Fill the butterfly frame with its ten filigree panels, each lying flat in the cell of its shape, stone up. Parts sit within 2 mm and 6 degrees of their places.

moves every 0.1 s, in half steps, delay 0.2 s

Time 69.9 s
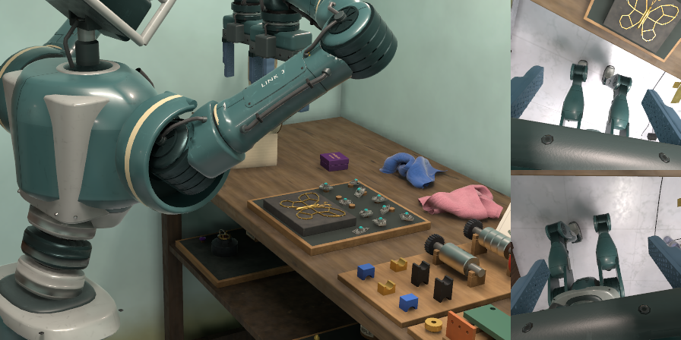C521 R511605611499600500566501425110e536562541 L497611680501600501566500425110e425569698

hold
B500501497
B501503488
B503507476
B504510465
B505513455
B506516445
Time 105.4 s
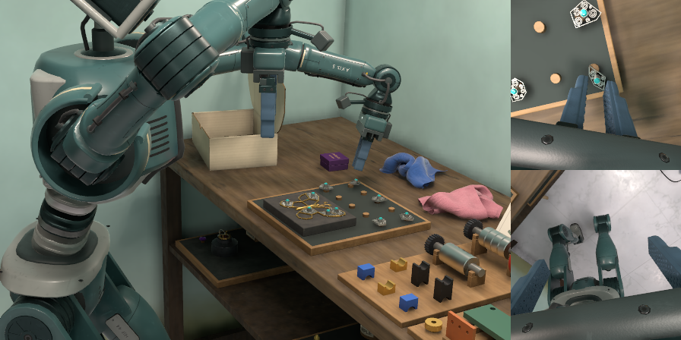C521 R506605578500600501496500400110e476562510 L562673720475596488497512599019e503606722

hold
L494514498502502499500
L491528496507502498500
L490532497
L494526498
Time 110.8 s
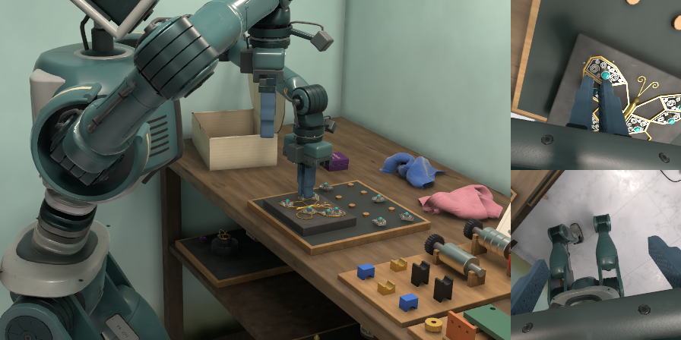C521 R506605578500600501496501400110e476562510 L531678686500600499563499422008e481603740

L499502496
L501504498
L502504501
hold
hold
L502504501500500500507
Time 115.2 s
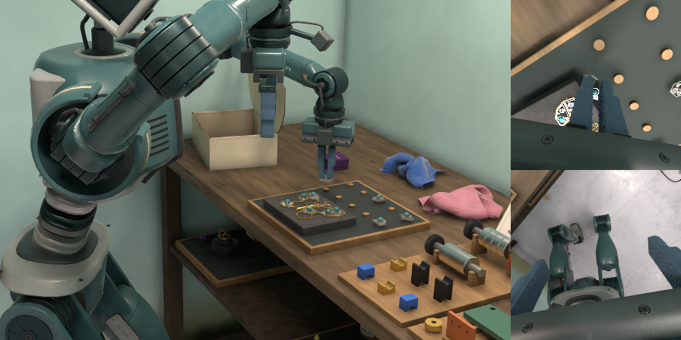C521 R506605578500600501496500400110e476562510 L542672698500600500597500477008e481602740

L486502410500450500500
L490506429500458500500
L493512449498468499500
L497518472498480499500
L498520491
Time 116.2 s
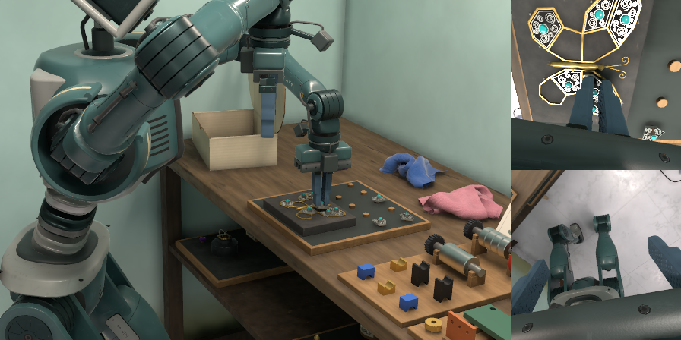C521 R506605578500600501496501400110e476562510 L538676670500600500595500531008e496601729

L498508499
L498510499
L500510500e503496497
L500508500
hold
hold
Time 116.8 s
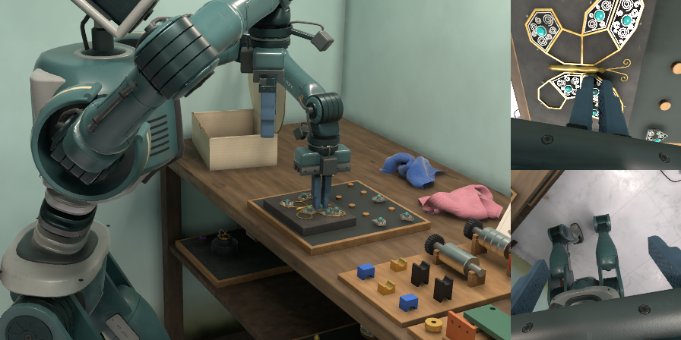C521 R506605578500600501496501400110e476562510 L538678670500600500595500530008e496601729

L500502500500500500507
hold
hold
hold
L502500501
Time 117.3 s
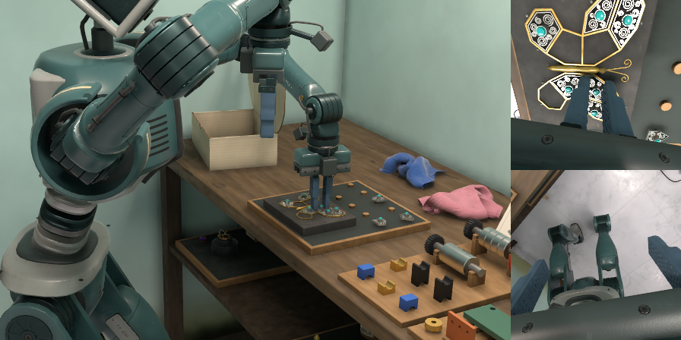C521 R506605578500600501496501400110e476562510 L538678670501600500595499530015e496601729

L502488501
L506476500500498500504
L529472499500488500500
L558476499500474500500
L583488499500464500500
L598498497500460500500
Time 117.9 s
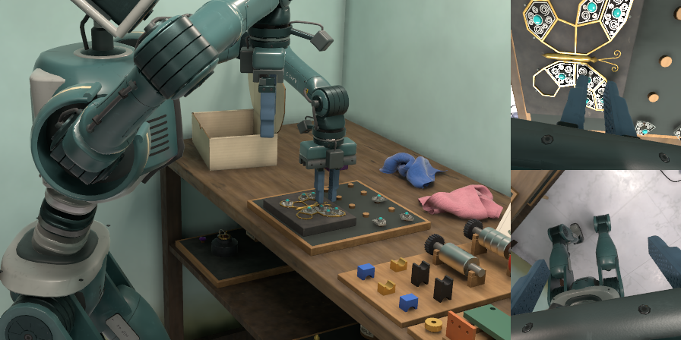C521 R506605578500600501496501400110e476562510 L542673670501600500593500537019e496600728

L606502497502460501500
L606502499502460501500
L602502498500462500500
L589502498500466500500
L571504498501472498500
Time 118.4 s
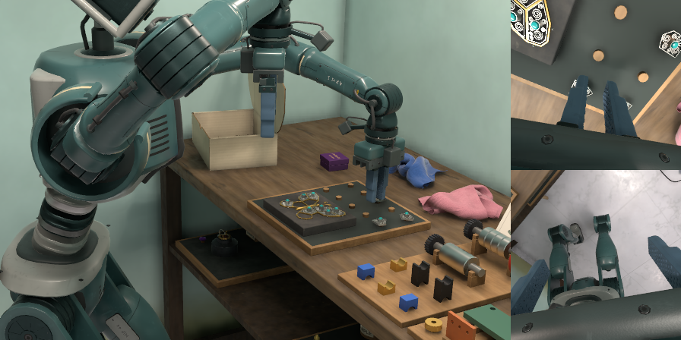C521 R506605578500600500496500400110e476562510 L569672670499600500573500568019e508602714

L546508499501480498500
L523506500
L508502500501498498500
hold
hold
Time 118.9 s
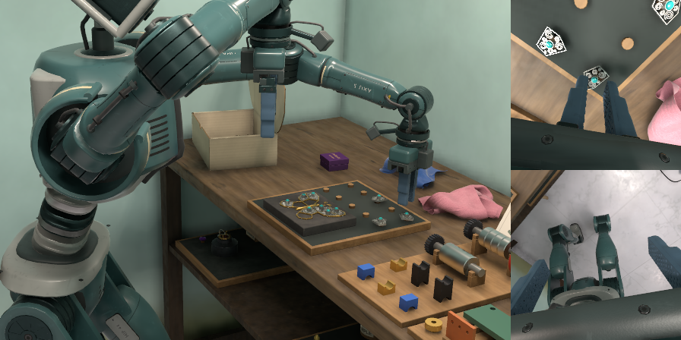C521 R506605578500600500496500400110e476562510 L583673669499600500559501581019e515606699

L498514499
L498530499
L498534499
L500528500
L500518500
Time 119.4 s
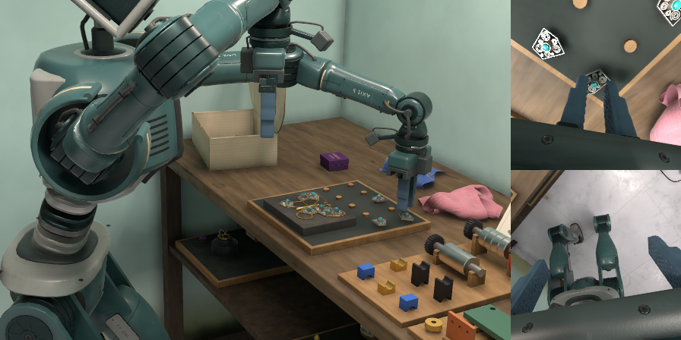C521 R506605578500600501496501400110e476562510 L583677669500600500559500581019e515607699

L500510500500500500489
hold
hold
hold
L500498500
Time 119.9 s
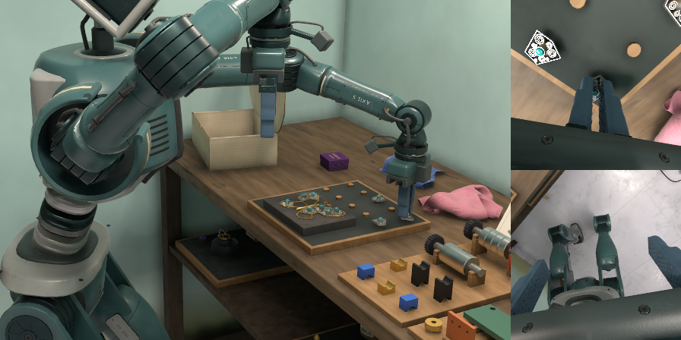C521 R506605578500600501496501400110e476562510 L583681669500600500559500581009e516610698

L500486500500500500497
Re498500499 L498472501500502500500e498476506
L483460504500512500500
L461456508500524500500
L436470516500534500500
L416490520500538500500
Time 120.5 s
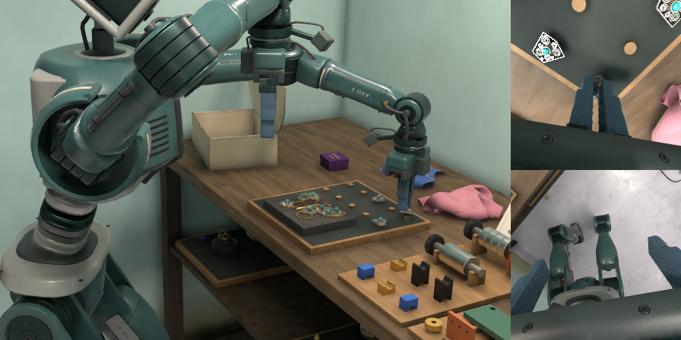C521 R506605578500600501496501400110e476562510 L581675669500600500562500578008e515605701

L408498521500540500500
L406498519498540501500
L406500519498540501500
L406500521500540500500
L408500521500540500500
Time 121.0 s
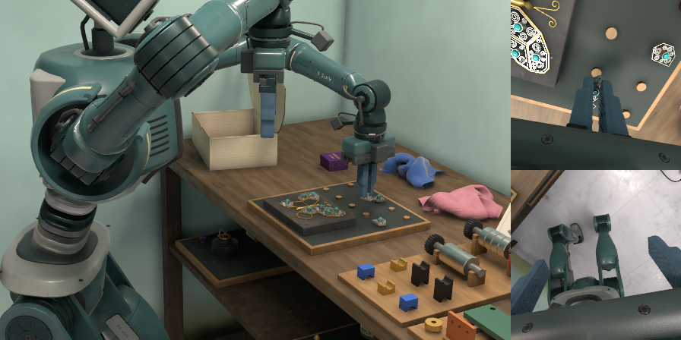C521 R506605578500600501496501400110e476562510 L559671674501600500585499552008e503600721

L412502521500538500500e444498547
L430508517499532502500
L452512510499524502500
L474518506501514502500
L491520502
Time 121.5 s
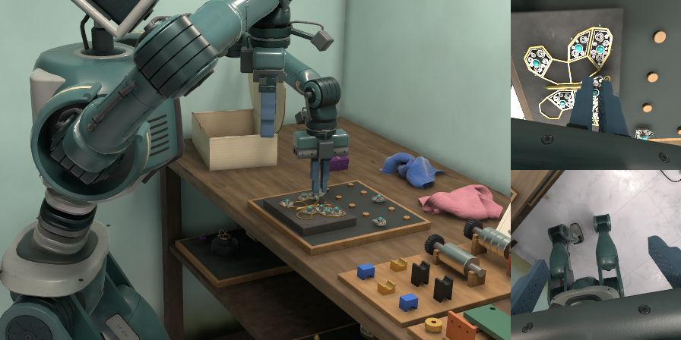C521 R506605578500600501497501400110e476561510 L536672680502600499598498519008e488600736

L500514500
hold
hold
hold
L500504500500498500500
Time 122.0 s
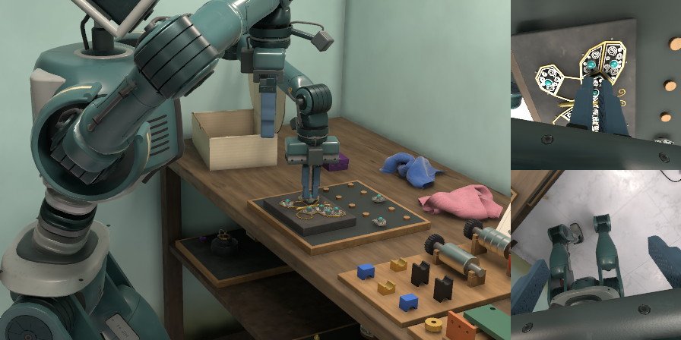C521 R506605578500600501496501400110e476562510 L533676681501600500599499513008e487601737

L500510500
L500512500500498500500
L500510500
L500506500
hold
hold
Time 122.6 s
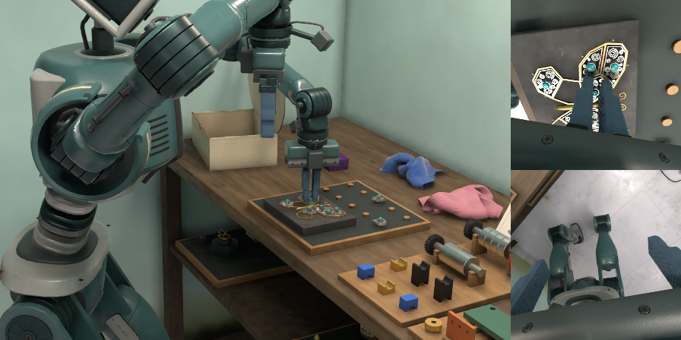C521 R506605578500600501496501400110e476562510 L533678680501600500599499514008e487602736

L500502500500500500507
hold
hold
hold
L500496500
L500482500
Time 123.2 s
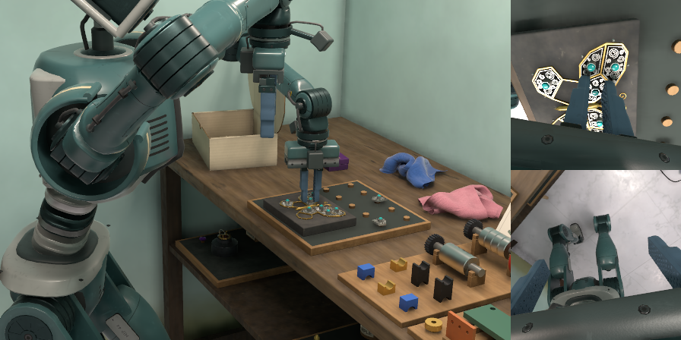C521 R506605578500600501496501400110e476562510 L533678680501600500599499514015e487602736

L513472505500496500504
L536472513500490500500
L561480520500484500500
L581492529500478500500
L591500532500478500500e537496470
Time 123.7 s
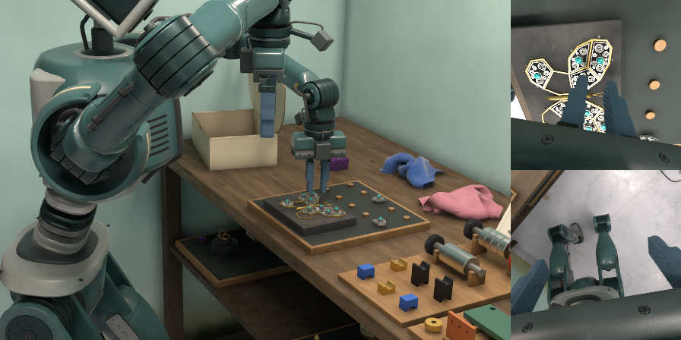C521 R506605578500600501496501400110e476562510 L538673682501600500598499519019e487601736

L593502532500478500500e543498464
L591500532500478500500e544500460
L583502530500480500500e542506459
L570502524502484499500
L549506517502488499500
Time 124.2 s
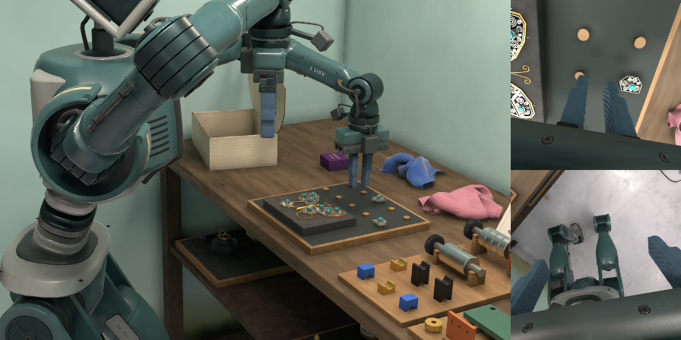C521 R506605578500600501496500400110e476562510 L562672691500600499592500540019e497600728

L529506509500492500500
L511504505
hold
hold
hold
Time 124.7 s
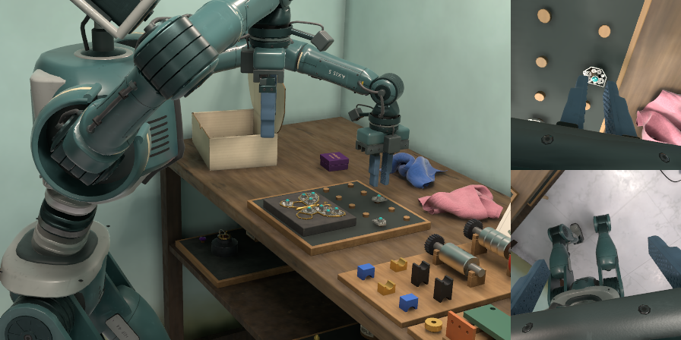C521 R506605578500600500496500400110e476562510 L572673694499600500588501547019e504603721

L500516500
L500530500
L500534500
L499528502
L499518502
L500510500501500498489
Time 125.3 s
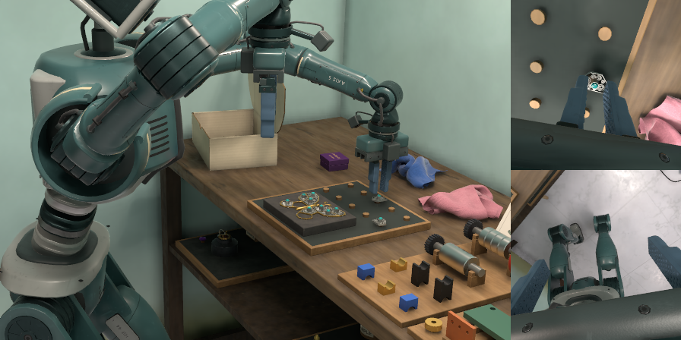C521 R506605578500600501496501400110e476562510 L572678694500600500588500547019e504605720

hold
hold
hold
L500498500
L500486500500500500497
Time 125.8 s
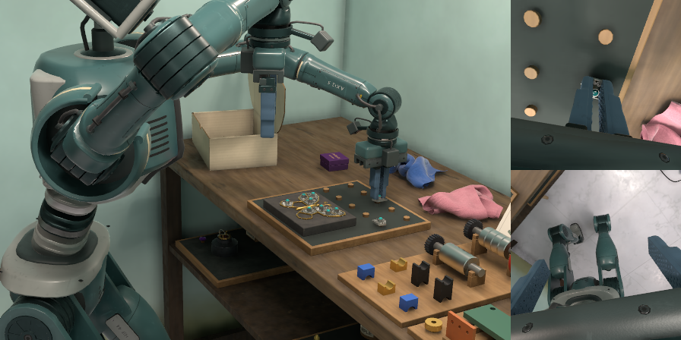C521 R506605578500600501496501400110e476562510 L572681694500600500588499547009e504606720

L498470499500496500500
L491462494500476500500
L483460485500452500500
L466474473500434500500
L452486461500424500500
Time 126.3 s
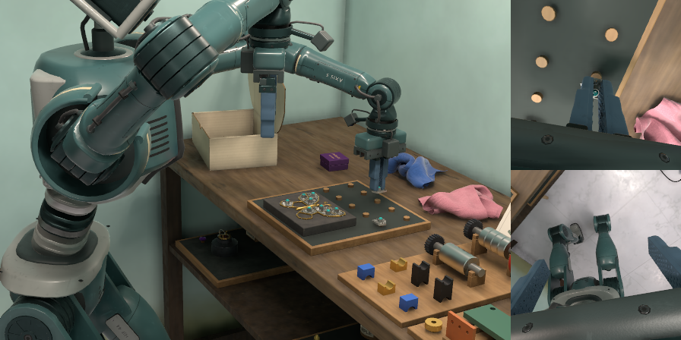C521 R506605578500600501496501400110e476562510 L570674693501600500582499558008e503604721

L444494454500420500500e483482516
L442498454500418500500e486484513
L442500454499418502500e489488510
L444500454499418502500e490486508
L444500454500418500500
